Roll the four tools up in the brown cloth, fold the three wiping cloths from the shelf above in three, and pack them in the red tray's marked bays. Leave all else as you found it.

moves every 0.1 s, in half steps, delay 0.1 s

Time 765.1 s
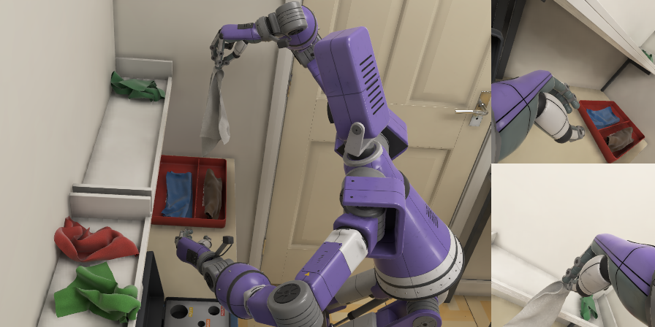C536 R497675595461592502408461505000t513542624i524546624m502550626r490543556e563683650 L491783543517542589598500482031t515476625i524430625m506430625r490460566e545731441

R504562493498500491500
R498564493500500492500
R494564492500500492500
R489562493500500492500
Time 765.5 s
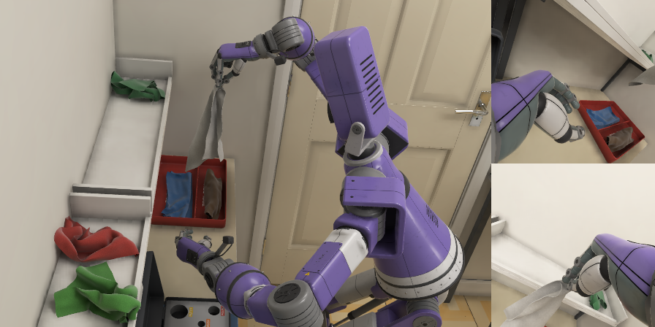C536 R498688593466594502406466505000t513542624i524546624m502550626r490543556e562687653 L491783543517542589598500482031t515476625i524430625m506430625r490460566e545731441

R487564495500500494500
R484562496500500494500
R483562496500500494500e492524506
R483564494500500494500e492524506
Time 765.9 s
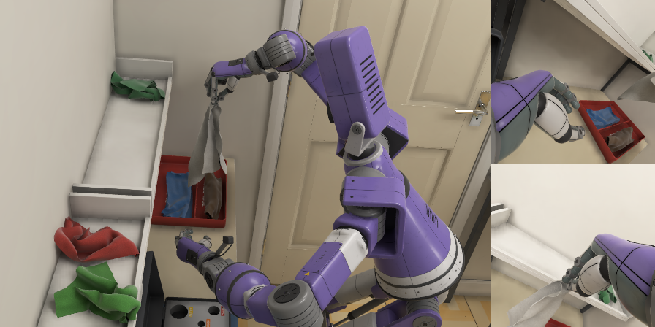C536 R495701592471596502405471505000t513542624i524546624m502550626r490543556e560693654 L491783543517542589598500482031t515476625i524430625m506430625r490460566e545731441

R483564494500500494500e491524504
R485564494
R483564494499500496500
R483562494500500494500
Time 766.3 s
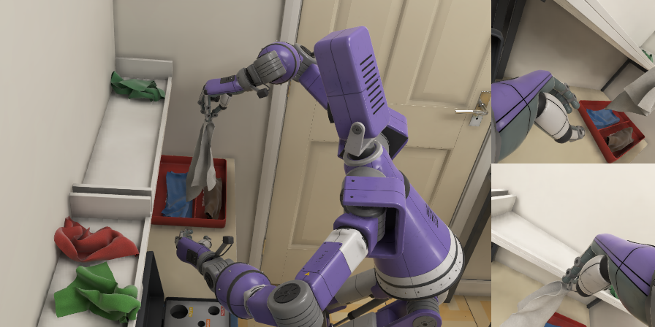C536 R492714591474597501404474505000t513542624i524546624m502550626r490543556e558698655 L491783543517542589598500482031t515476625i524430625m506430625r490460566e545731441

R483560494500500494500
R487556495499500496500
R488546497499500496500
R492534498
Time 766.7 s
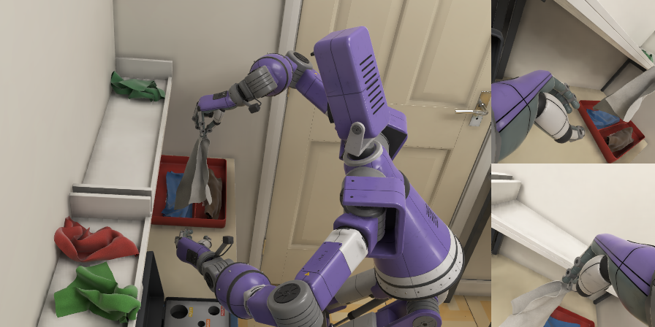C536 R489726590478598501403478506000t513542624i524546624m502550626r490543556e555704654 L491783543517542589598500482031t515476625i524430625m506430625r490460566e545731441

R494524499
R496514499
hold
hold
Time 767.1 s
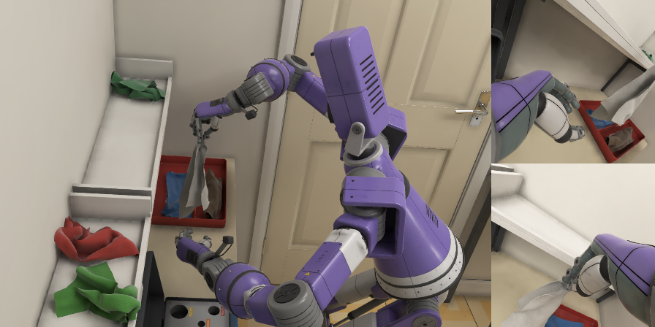C536 R488731589479598501402479506000t513542624i524546624m502550626r490543556e554707654 L491783543517542589598500482031t515476625i524430625m506430625r490460566e545731441

hold
hold
hold
hold
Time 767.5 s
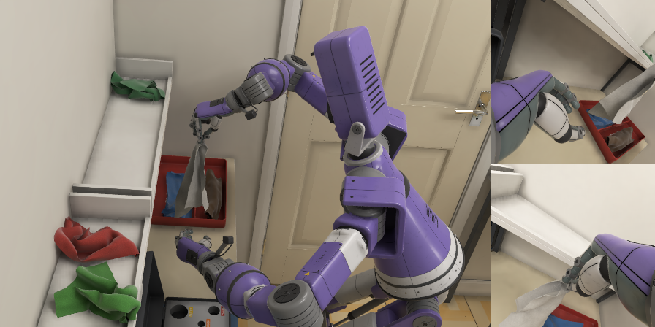C536 R488731589479598501402479506000t513542624i524546624m502550626r490543556e554707654 L491783543517542589598500482031t515476625i524430625m506430625r490460566e545731441

hold
hold
hold
hold
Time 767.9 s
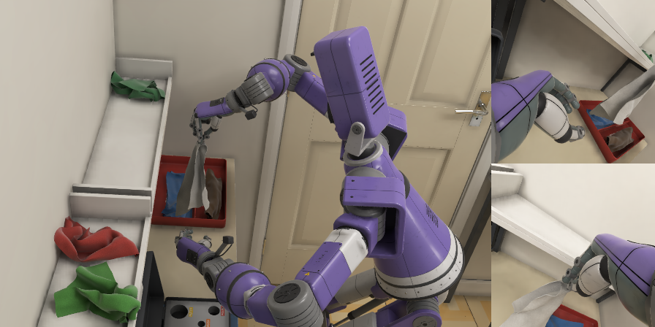C536 R488731589479598501402479506000t513542624i524546624m502550626r490543556e554707654 L491783543517542589598500482031t515476625i524430625m506430625r490460566e545731441

hold
hold
hold
hold
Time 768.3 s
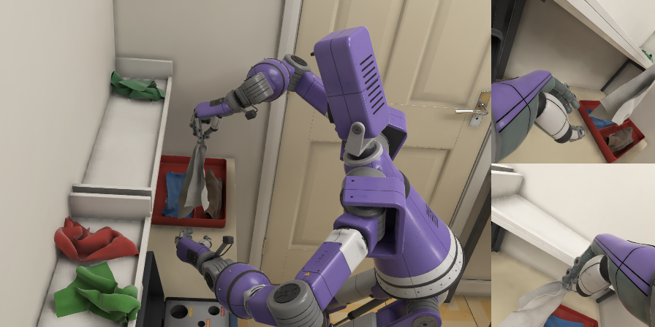C536 R488731589479598501402479506000t513542624i524546624m502550626r490543556e554707654 L491783543517542589598500482031t515476625i524430625m506430625r490460566e545731441

hold
hold
hold
hold
